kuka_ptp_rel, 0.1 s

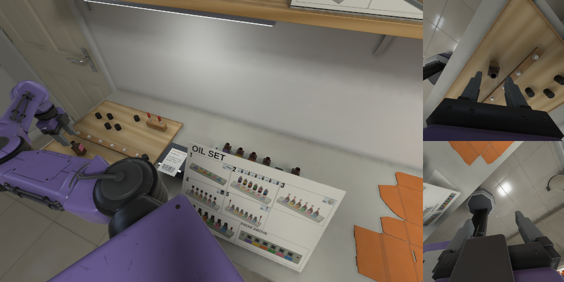R joints 163 76 57 130 1 -140 109, 310 -279 1242, 0 0 -100, 0 -100 0, 94. L joints 92 135 80 56 -56 -99 -80, -78 803 975, 0 0 -100, 52 85 0, 50. Torso joints 825. Base. Head 53 50. Camera 96 62 1536, 39 51 -77, 80 -60 0

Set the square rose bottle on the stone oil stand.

R: PTP_REL {A1 -0.09, A2 -0.11, A3 0.03, A4 -0.06, A5 -0.08, A6 0.12, A7 -0.09}
L: PTP_REL {A1 0.01, A2 -0.09, A3 -0.04, A4 -0.09, A5 0.00, A6 0.00, A7 0.00}
